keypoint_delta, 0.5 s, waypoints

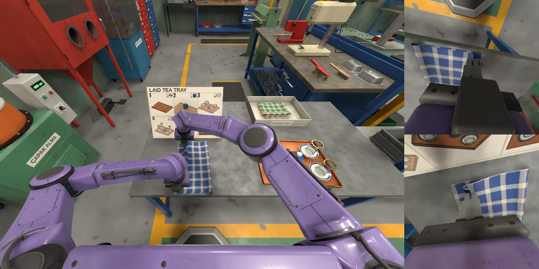R -93 618 453, -5 99 12, 100 5 1, 3. L -96 617 207, 1 100 0, -100 1 -1, 2. Base. Head 0 50. Camera 1462, 0 77 64, 100 0 0

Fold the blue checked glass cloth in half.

R498505500496499501505499502 L504505501505501499496501500 B500500500
